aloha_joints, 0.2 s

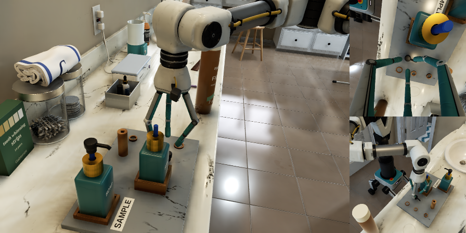R joints 106 60 -103 109 93 -85 65, 577 -325 80, 0 0 -100, 96 -29 0, 38, tips 0 -26 199, 22 13 200, -22 13 200. Torso joints 286. Base. Camera 504 240 497, 9 -85 -52, -99 -15 7
[1.841, 1.043, -1.799, 1.903, 1.627, -1.480, 1.141, 0.22, 0.000, -0.026, 0.199, 0.022, 0.013, 0.200, -0.022, 0.013, 0.200, 0.286, 0.000, 0.000, 0.000]

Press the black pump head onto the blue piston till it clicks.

[1.810, 1.043, -1.819, 1.905, 1.594, -1.439, 1.144, 0.22, 0.000, -0.025, 0.200, 0.022, 0.013, 0.200, -0.022, 0.013, 0.200, 0.287, 0.000, 0.000, 0.000]
